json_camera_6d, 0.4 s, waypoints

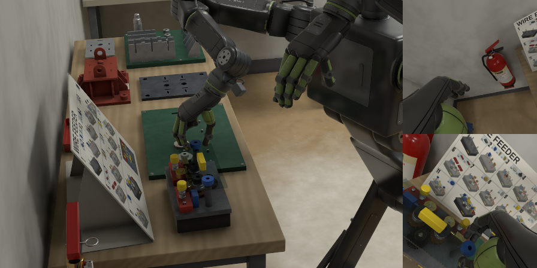R -13 22 1597, 4 88 47, -97 15 -20, 31, tips 15 24 124, 24 69 125, 7 70 125, -10 42 59, -22 40 54. L 188 -82 1167, 4 88 47, 85 -28 45, 96, tips 15 12 123, 21 -106 124, 4 -106 125, -13 -107 122, -28 -104 102. Base. Camera 1766, -4 -88 -47
{"right": {"position": [-0.013, 0.022, 1.597], "rotation": [0.246, 0.452, -0.858, -0.969, 0.150, -0.199], "gripper": 0.031, "thumb": [0.015, 0.024, 0.124], "index": [0.024, 0.069, 0.125], "middle": [0.007, 0.070, 0.125], "ring": [-0.010, 0.042, 0.059], "little": [-0.022, 0.040, 0.054]}, "left": {"position": [0.188, -0.082, 1.167], "rotation": [-0.529, -0.382, 0.758, 0.848, -0.283, 0.449], "gripper": 0.096, "thumb": [0.015, 0.012, 0.123], "index": [0.021, -0.106, 0.124], "middle": [0.004, -0.106, 0.125], "ring": [-0.013, -0.107, 0.122], "little": [-0.028, -0.104, 0.102]}, "base": [0.000, 0.000, 0.000]}

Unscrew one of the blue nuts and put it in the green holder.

{"right": {"position": [-0.014, 0.021, 1.595], "rotation": [-0.631, 0.397, -0.666, -0.774, -0.276, 0.569], "gripper": 0.031, "thumb": [0.015, 0.024, 0.124], "index": [0.024, 0.070, 0.125], "middle": [0.007, 0.070, 0.125], "ring": [-0.010, 0.040, 0.066], "little": [-0.021, 0.040, 0.058]}, "left": {"position": [0.188, -0.081, 1.166], "rotation": [-0.529, -0.384, 0.757, 0.848, -0.283, 0.449], "gripper": 0.096, "thumb": [0.015, 0.012, 0.123], "index": [0.021, -0.106, 0.124], "middle": [0.004, -0.106, 0.125], "ring": [-0.013, -0.107, 0.122], "little": [-0.028, -0.104, 0.102]}, "base": [0.000, 0.000, 0.000]}
